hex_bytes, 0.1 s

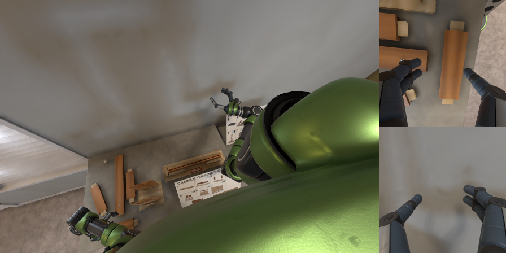R 173 578 574, -65 -15 75, 76 -12 63, 78, tips 0 -49 146, 12 47 146, -12 47 147. L -450 974 -97, 22 97 10, 29 3 -96, 80, tips 0 49 146, 12 -48 147, -12 -48 147. Base. Camera 1047, 0 85 52, 100 0 0

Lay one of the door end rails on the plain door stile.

8008008008008008006118008008008008008008008008007F38337FB7FB7F77FA5DD800800800800800800800800800800800800
